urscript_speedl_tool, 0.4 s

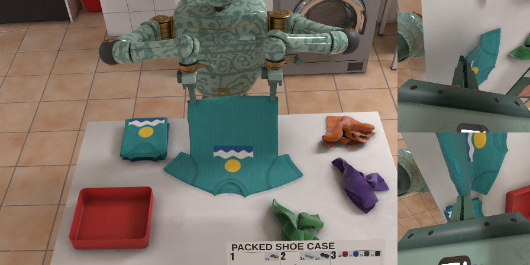R -116 1234 1411, 3 98 -19, -4 -19 -98, 3. L 175 1234 1403, -4 98 -19, -2 -19 -98, 5. Base. Camera 1455, -5 71 71, 100 8 0

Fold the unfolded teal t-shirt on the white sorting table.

speedl(in_tool([0.017, 0.050, -0.111, -0.23, 0.07, 0.03]), a=5) # right
rq_move(253) # right
speedl(in_tool([0.009, 0.049, -0.113, -0.23, -0.09, -0.01]), a=5) # left
rq_move(255) # left
set_base([0.000, 0.000, 0.000])
